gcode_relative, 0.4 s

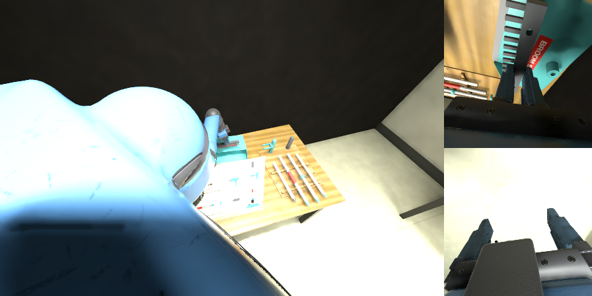R 317 -652 175, 8 -12 -99, 98 -18 10, 94. L 495 599 140, 28 -18 -94, 33 94 -8, 17. Base. Head 54 52. Camera 74 61 941, 36 50 -78, 81 -58 0

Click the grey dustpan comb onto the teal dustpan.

T2 G91 G1 X12.4 Y-13.6 Z-27.6 A2.8 B-3.3 C-6.6 S0.4
